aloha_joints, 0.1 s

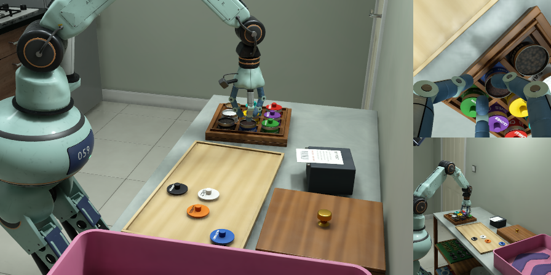R joints -23 37 91 -4 45 -83, 494 215 892, 1 1 -100, -32 95 0, 27, tips 0 -22 146, 19 11 146, -19 11 146. Torso joints 271. Base. Camera 765 -1198 1484, -25 87 -42, 96 27 0
[-0.396, 0.638, 1.581, -0.073, 0.778, -1.455, 0.19, 0.000, -0.022, 0.146, 0.019, 0.011, 0.146, -0.019, 0.011, 0.146, 0.271, 0.000, 0.000, 0.000]

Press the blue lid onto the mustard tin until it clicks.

[-0.305, 0.612, 1.633, -0.064, 0.751, -1.538, 0.19, 0.000, -0.022, 0.146, 0.019, 0.011, 0.146, -0.019, 0.012, 0.146, 0.271, 0.000, 0.000, 0.000]
